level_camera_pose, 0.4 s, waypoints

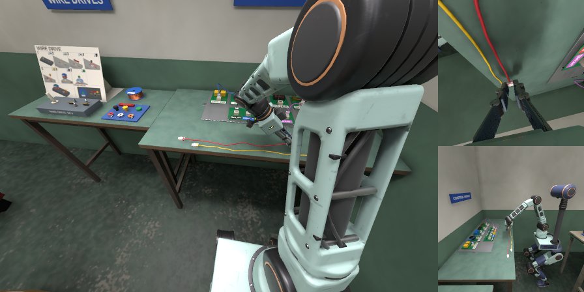R 293 419 421, 73 68 -7, 13 -3 99, 15. Base. Camera 1287, 0 73 69, 100 0 0
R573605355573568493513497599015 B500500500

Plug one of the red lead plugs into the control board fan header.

R571592362570569515526454585000
